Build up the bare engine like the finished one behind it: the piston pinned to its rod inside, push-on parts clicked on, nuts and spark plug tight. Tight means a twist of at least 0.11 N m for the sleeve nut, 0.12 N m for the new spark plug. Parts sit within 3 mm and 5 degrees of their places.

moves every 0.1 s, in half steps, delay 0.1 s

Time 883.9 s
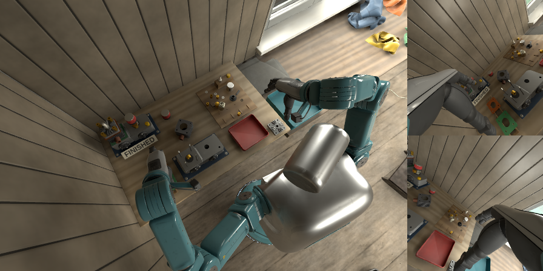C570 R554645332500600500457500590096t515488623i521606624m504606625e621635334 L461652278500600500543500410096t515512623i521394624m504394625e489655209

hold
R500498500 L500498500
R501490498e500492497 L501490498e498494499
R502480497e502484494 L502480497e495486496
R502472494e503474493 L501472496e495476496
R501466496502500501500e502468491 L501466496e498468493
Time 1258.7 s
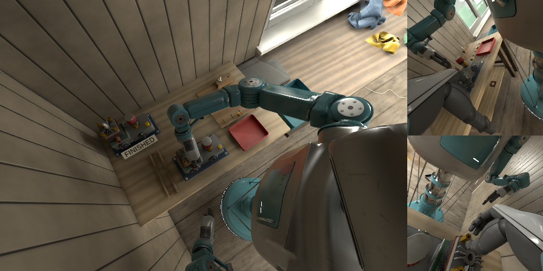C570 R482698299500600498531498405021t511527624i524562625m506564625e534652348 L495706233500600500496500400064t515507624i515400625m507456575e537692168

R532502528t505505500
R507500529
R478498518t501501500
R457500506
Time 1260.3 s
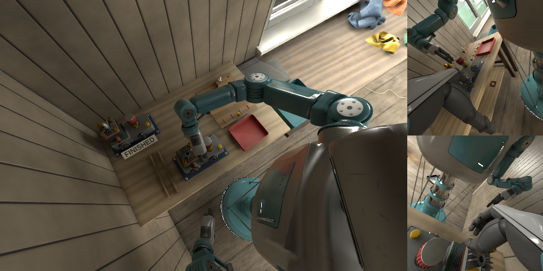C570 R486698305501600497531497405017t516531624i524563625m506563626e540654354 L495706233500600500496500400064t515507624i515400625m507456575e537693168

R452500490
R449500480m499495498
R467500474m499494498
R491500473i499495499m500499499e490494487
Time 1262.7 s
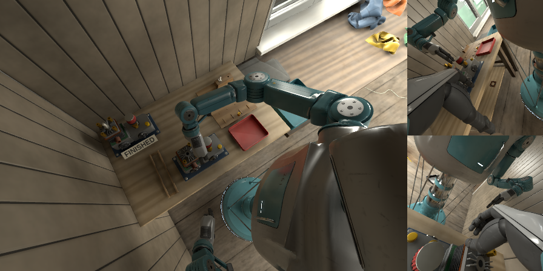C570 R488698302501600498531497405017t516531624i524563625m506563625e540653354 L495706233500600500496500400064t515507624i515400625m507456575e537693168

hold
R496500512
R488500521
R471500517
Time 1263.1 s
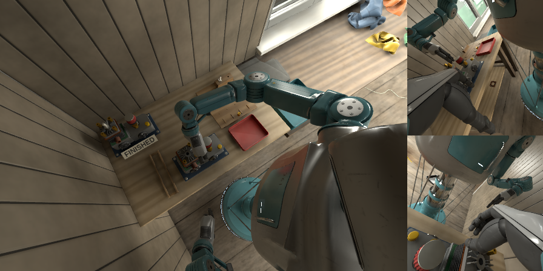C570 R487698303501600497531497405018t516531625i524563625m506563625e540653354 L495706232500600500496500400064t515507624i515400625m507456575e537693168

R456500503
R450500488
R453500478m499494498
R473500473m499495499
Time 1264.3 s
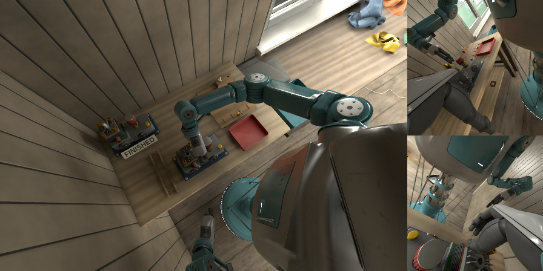C570 R487698303500600498531498405017t515530624i524563625m506563625e540654354 L495706233500600500496500400064t515507624i515400625m507456575e537693168

R456500503
R450500488t500499500
R452502480
R472500475m499496498
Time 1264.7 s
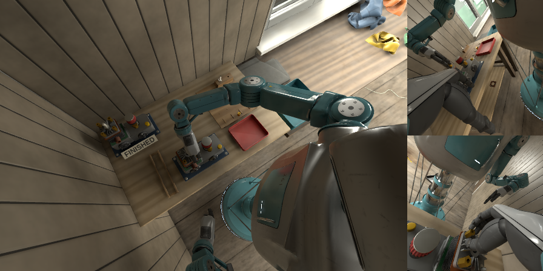C570 R479698303501600497531497405020t516531624i525567626m507565626e535652349 L495706232500600500496500400064t515507624i515400625m507456575e537693168

R496500473m500499499e493496492
R525500482e513504518
R545500495
R551500513m500501501
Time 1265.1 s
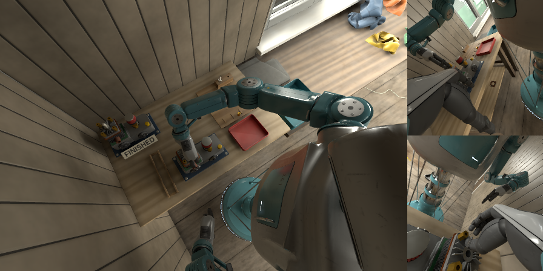C570 R480698299501600498531498405018t515530624i524563625m507563625e533651347 L495706232500600500496500400064t515507624i515400625m507456575e537693168

R545500523t503502500
R527500527t505506500
R502500527
R473502517t500501500
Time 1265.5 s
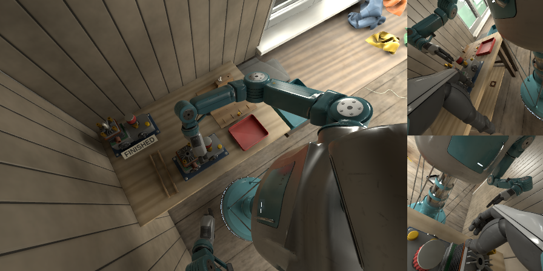C570 R487698303500600498531498405018t515530624i524563625m506564626e540653354 L495706233500600500496500400064t515507624i515400625m507456575e537693168

R455500505
R450500488
R452500480m499494498
R470500473
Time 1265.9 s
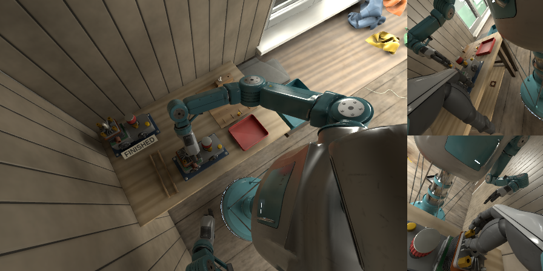C570 R479698303501600497531497405020t515531624i525567626m507565626e535651349 L495706232500600500496500400064t515507624i515400625m507456575e537693168

R496500473
R525500482m501500500
R545500495m500501500
R548500513
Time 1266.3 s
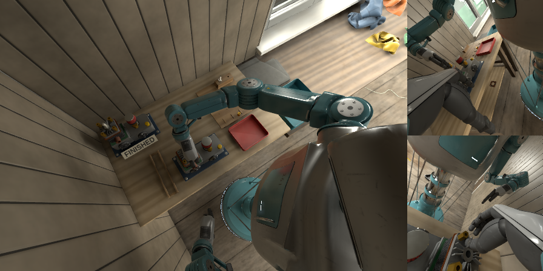C570 R480698299501600498531498405017t514530624i524563625m507563625e533652346 L495706232500600500496500400064t515507624i515400625m507456575e537693168

R546502526t504501500e536504542
R530502529t509504500
R504500527
R473500517t501501500
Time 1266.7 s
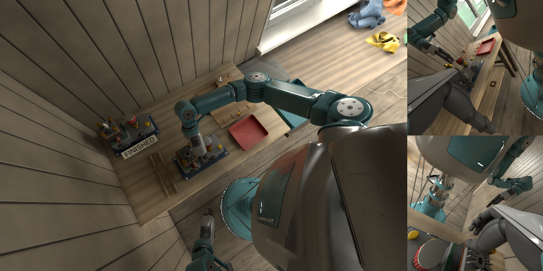C570 R487698303500600498531498405018t515530625i524563625m506564625e540653354 L496706233500600500496500400064t515507624i515400625m507456575e537693168

R453500504
R450500488t499500500
R452500480m499493499
R473500473
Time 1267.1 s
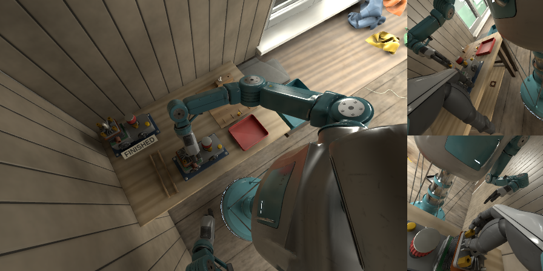C570 R479698303502600497531497405021t516530625i525568626m506565625e535651349 L495706232500600500496500400064t515507624i515400625m507456575e537693168

R496500473m500499500
R525500482
R545498495
R548500513
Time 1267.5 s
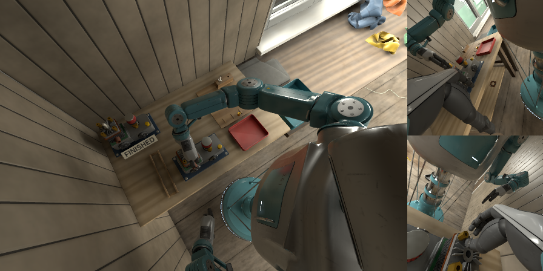C570 R480698299501600498531498405018t515530625i524563625m506563625e533652346 L495706232500600500496500400064t515507624i515400625m507456575e537693168

R541500522
R512502514501500498500t507506499
R475502506504502501500t502503499
R470502499t500501500
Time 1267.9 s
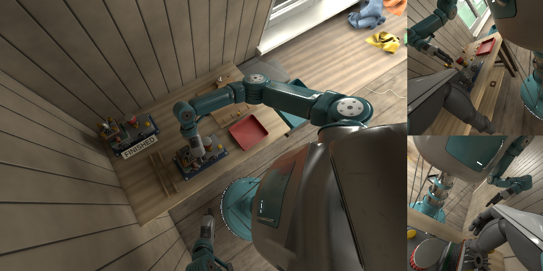C570 R485698302500600498531498405018t515530624i524563625m506563625e538653352 L496706233500600500496500400064t515507624i515400625m507456575e537693168

R487500500503500500500
hold
R502500501
hold
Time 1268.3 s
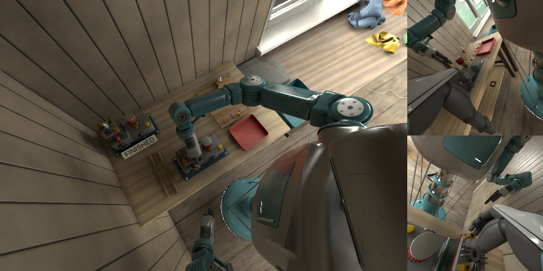C570 R482698302500600500531500405018t515530625i524563625m506563625e536652350 L495706233500600500496500400064t515507624i515400625m507456575e537693168

hold
Rt500503500i500498500m500497500
Rt500505500i500495500m500495500
Rt500505500m500495500
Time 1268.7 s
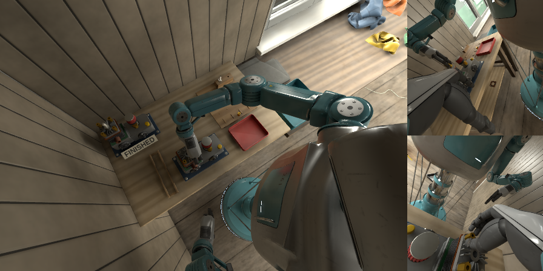C570 R482698302500600500531500405015t515532625i524562625m506562625e536652350 L495706233500600500496500400064t515507624i515400625m507456575e537693168

Rt500505500i500495500m500495500
Rt500500499i500495500m500499500
Rt500500499i500495500
Rm500500499
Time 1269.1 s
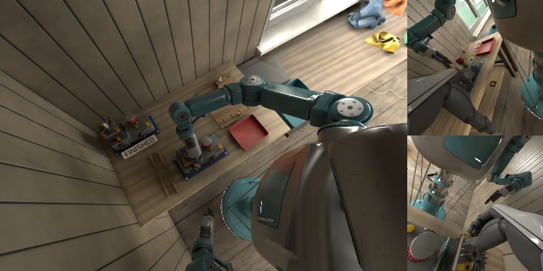C570 R482698302500600500531500405009t515533625i524556626m506559626e536652350 L495706233500600500496500400064t515507624i515400625m507456575e537693168

Rt501512497i499497498m500494497
Rt501519494i498494497m500491496
Rt501520494i498493497m499490496
R498500499500504500500t501518494
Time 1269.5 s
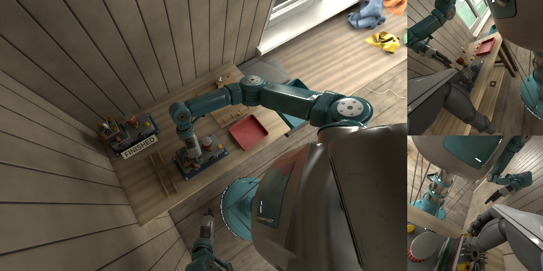C570 R482698302500600500531500405006t516535624i524555625m507558625e536652350 L495706233500600500496500400064t515507624i515400625m507456575e537693168

R498500499500528500500e519502521
R498500499500556500500t501518494i498492497m500490496
R498500499499570502500t501521492i497491496m500489495
R498500499499572502500t503522491i497491496m500488494
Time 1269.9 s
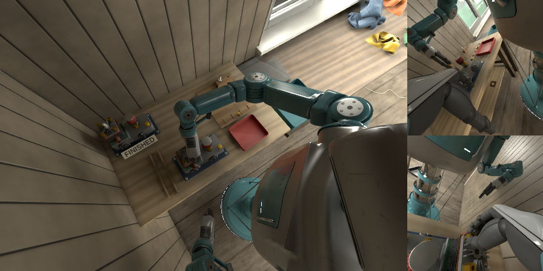C570 R482698302501600500505500400005t514536624i524555625m506559626e540653354 L495706233500600500496500400064t515507624i515400625m507456575e537692168

R498500499499572502500t504523491i498491496m499486494
R497498500500574500500t506524490i498491496m499486493
R497498500500574500500
R496498499499572502500t508523491
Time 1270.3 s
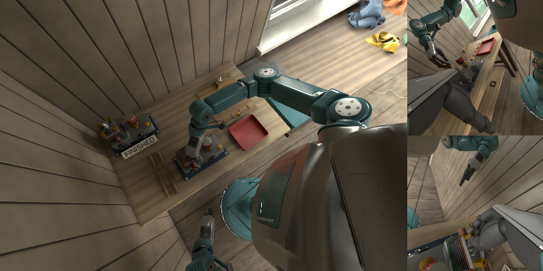C570 R482699302501600500454501411003t511538624i524553624m506559626e550656361 L495706233500600500496500400064t515507624i515400625m507456575e537693168

R496498499499572502500
R496498499500574500500e515510504
R496498502500574500500t511523490m499485492
R496498502500574500500
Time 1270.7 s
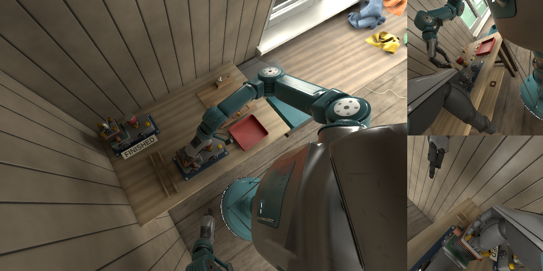C570 R482699301500600500416500445002t509538623i524552624m506559626e555658364 L495706233500600500496500400064t515507624i515400625m507456575e537693168

R495498503500574500500
R495496503502572501500t514522491
R495496503502556501500
R499500502500474500500
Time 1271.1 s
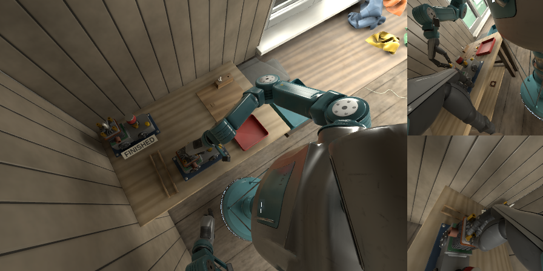C570 R482699301500600499401500487001t508539623i523551623m504559626e554664359 L495706232500600500496500400064t515507624i515400625m507456575e537693168

Rt517522491i498495498m501483492
hold
hold
Ri497492496m499485492
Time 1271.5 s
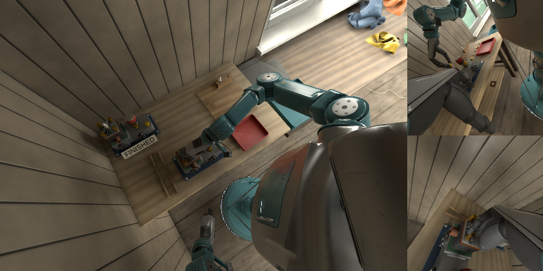C570 R482699301500600499403500475002t510539623i524552624m506559626e555663361 L495706233500600500496500400064t515507624i515400625m507456575e537693168

R500500500500510500500
R498500499498528499500t516522491m499483491
R497500500500540497500
R499500502501544498500
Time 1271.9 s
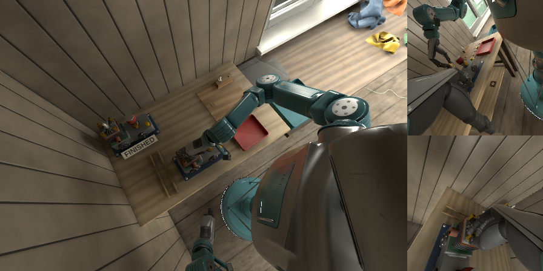C570 R482699301500600499401500487002t510538623i523552624m506560626e555664360 L495706233500600500496500400064t515507624i515400625m507456575e537693168

R499500502500536500500t514523490i498494498m499484492
R501500506501520498500t495517492i499495498m500486494
Ri499493497
Rm500487494
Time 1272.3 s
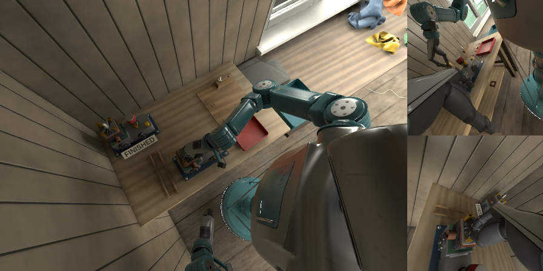C570 R482699301500600498400500507000t525548621i523553625m505558625e552667355 L495706232500600500496500400064t515507624i515400625m507456575e537693168

hold
R502500501500500500500
hold
hold
hold
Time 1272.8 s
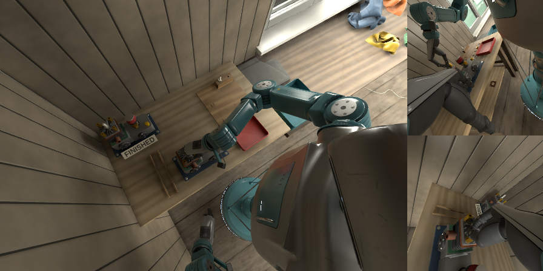C570 R481699301499600498400500507000t525549620i524555625m506557626e552667355 L495706233500600500496500400064t515507624i515400625m507456575e537693168

Rt495511495
Rt494505497i498491496m500491495
Rt492492502i499499498m500500498
Rt491480504i500507500m500508500
Rt490477505i500509501m500509501
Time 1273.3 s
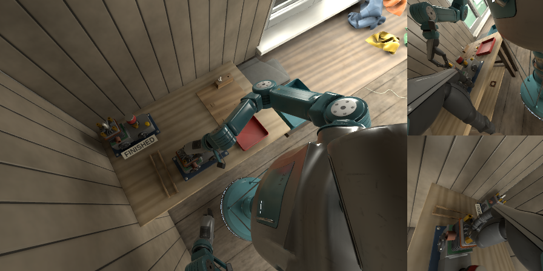C570 R481698301499600498400499507000t524549619i524558625m506557625e552667355 L495706232500600500496500400064t515507624i515400625m507456575e537693168

Rt489475505i500507501m500509501
Rt492484502m500504500
Rt499497501m500501500
Rt501503500m500499500
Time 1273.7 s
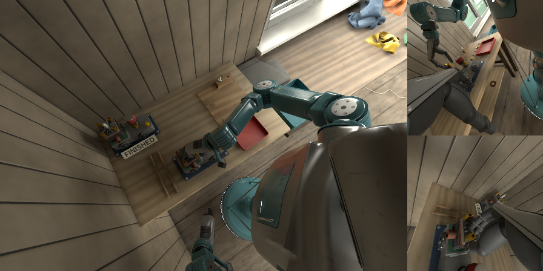C570 R482698301500600499400500507028t513523625i524566626m506566625e552667355 L495706233500600500496500400064t515507624i515400625m507456575e537693168

Rt502506500i500500499
hold
R502500501501492498500
R503498502501484498500
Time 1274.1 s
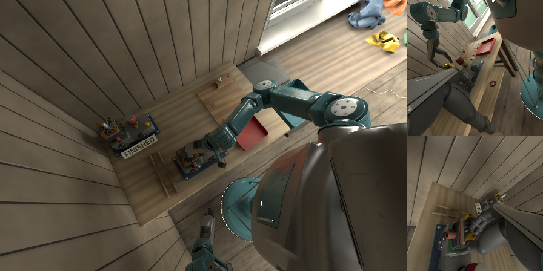C570 R482699301500600499400500507022t514528625i524565625m506566625e552667355 L495706233500600500496500400064t515507624i515400625m507456575e537693168

R503498502500464500500
R502498501500444500500
R499500502500424500500
R497500500500408500500
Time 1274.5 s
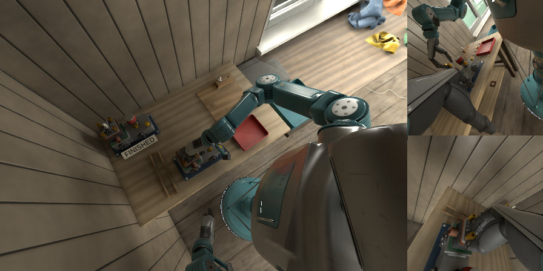C570 R482698301501600500402501483022t515528625i524565625m506566625e554664359 L495706233500600500496500400064t515507624i515400625m507456575e537693168

R498500503500400500500
R498498503499400502500
R496498502499410502500
R497498500499422502500
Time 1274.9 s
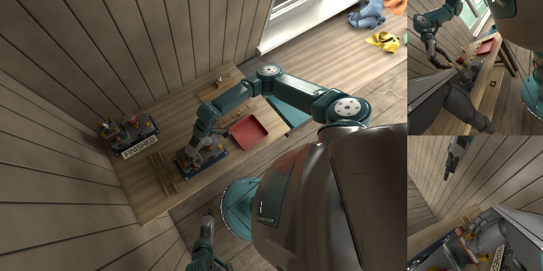C570 R482698302501600500441501419022t515528625i524565625m506566625e553656364 L495706233500600500496500400064t515507624i515400625m507456575e537693168

R500498497500440500500
R500498500500460500500
R500502500500478500500
R500502500502490501500
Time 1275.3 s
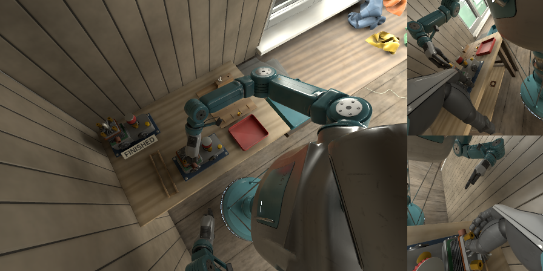C570 R482698302500600500475500403022t515528625i524565625m506566625e547654360 L495706233500600500496500400064t515507624i515400625m507456575e537693168

R500502500
R500502500500498500500
hold
R500500500
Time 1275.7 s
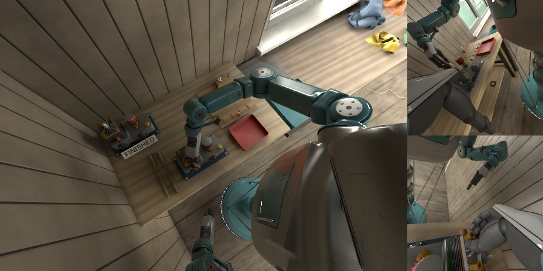C570 R482698302500600500479500402022t515528625i524565625m506566625e546654360 L495706233500600500496500400064t515507624i515400625m507456575e537693168

hold
Rt501505500i500497501m500495500
hold
Rt500505500i500496500m500494500
Rt500505500i500494500m500494500
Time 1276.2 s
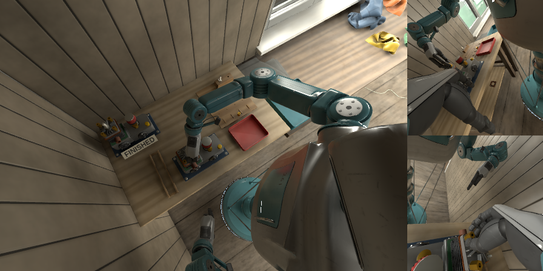C570 R482698302500600500479500402015t515532625i524563626m506561626e546654359 L495706233500600500496500400064t515507624i515400625m507456575e537693168

Rt500505500i500494500m500494500
Rt500500499i500494500m500494500
Rt500504499i500498499m500498499
Rt501514495i499494497m500494496
Rt503524491i498491496m499491494
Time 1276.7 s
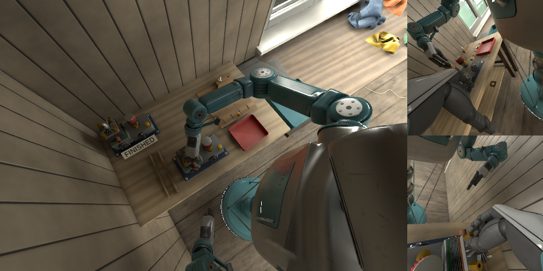C570 R481698302500600500479500402009t515533625i524558626m506557626e546654359 L495706232500600500496500400064t515507624i515400625m507456575e537693168

Rt503527489i498488495m499488493
R501498498500508500500t504525490m499489494
R501498498500528500500
R501498498500546500500
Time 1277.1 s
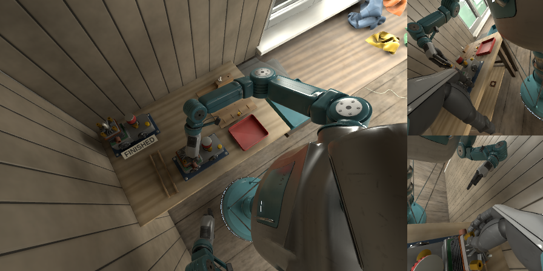C570 R481699302500600500476500403005t514536624i525557625m506556625e546654360 L495706233500600500496500400064t515507624i515400625m507456575e537693168

R501498498500554500500
R501498498500554500500
R501498498500554500500t508524490m499488494
R501498498500556500500
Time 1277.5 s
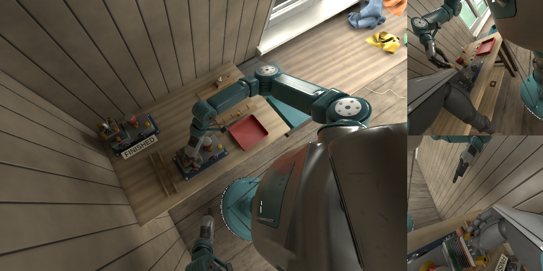C570 R482699302500600501444501417004t510537624i525556625m506556625e552655363 L495706233500600500496500400064t515507624i515400625m507456575e537693168

R500498497500556500500t511522491i496489496
R500498497499554502500
R500498497499554502500
R498498499500550500500t513523491
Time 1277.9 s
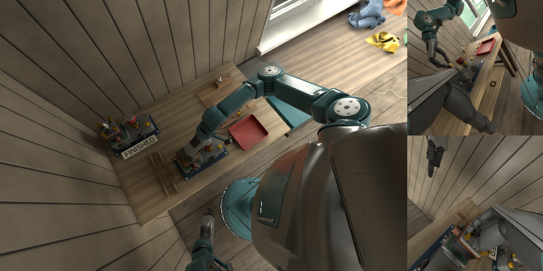C570 R482699302500600501417500444002t509538623i525555625m506555624e555658364 L495706233500600500496500400064t515507624i515400625m507456575e537693168

R497498500498538499500
R497498500500526500500
R496498502500520500500t514522491m500487494e492502494
R499500502500496500500
